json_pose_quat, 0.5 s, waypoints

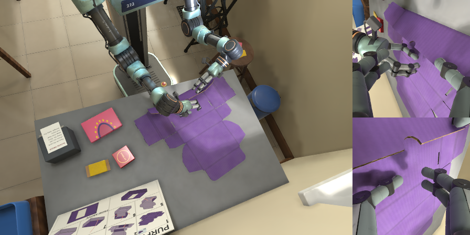R 595 -14 29, 13 63 -76, 8 76 64, 29, tips 0 -22 143, 12 24 146, -12 24 146. L 532 46 93, 17 -80 -57, -15 55 -82, 73, tips 0 47 145, 12 -43 147, -12 -43 147. Base. Camera 789 -351 895, -22 26 -94, 54 84 11
{"right": {"position": [0.595, -0.014, 0.029], "rotation": [0.049, 0.059, 0.937, 0.341], "gripper": 0.029, "thumb": [0.000, -0.022, 0.143], "index": [0.012, 0.024, 0.146], "middle": [-0.012, 0.024, 0.146]}, "left": {"position": [0.532, 0.046, 0.093], "rotation": [0.043, -0.105, 0.880, -0.461], "gripper": 0.073, "thumb": [0.000, 0.047, 0.145], "index": [0.012, -0.043, 0.147], "middle": [-0.012, -0.043, 0.147]}, "base": [0.000, 0.000, 0.000]}

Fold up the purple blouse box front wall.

{"right": {"position": [0.591, -0.012, 0.007], "rotation": [0.035, 0.065, 0.937, 0.340], "gripper": 0.067, "thumb": [0.000, -0.059, 0.147]}, "left": {"position": [0.480, 0.065, 0.097], "rotation": [0.050, -0.103, 0.884, -0.452], "gripper": 0.083, "thumb": [0.000, 0.056, 0.145]}}
